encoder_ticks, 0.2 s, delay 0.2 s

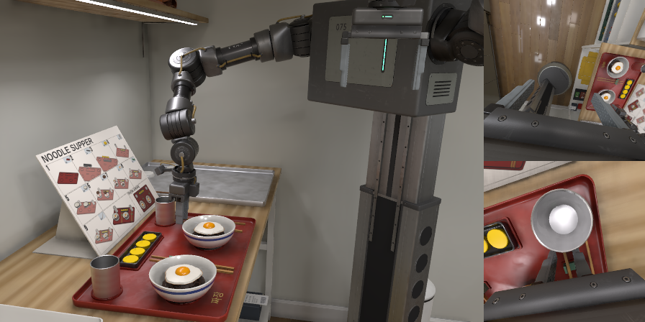R joints 73 39 -118 92 -53 -18 9, 466 -332 832, 4 -5 -100, -73 -68 0, 30. L joints 138 39 -107 139 -70 35 -128, 359 236 1274, 0 0 -100, 66 -75 0, 110. Torso joints 879. Base. Camera 979 696 1324, -56 -79 -26, -82 57 2
2881,2495,710,3099,1447,1842,2149,30,3618,2487,829,3626,1247,2441,591,110,879,0,0,2048

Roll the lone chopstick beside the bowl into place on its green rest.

2880,2494,710,3095,1449,1843,2146,6,3618,2487,829,3626,1247,2441,591,110,879,0,0,2048
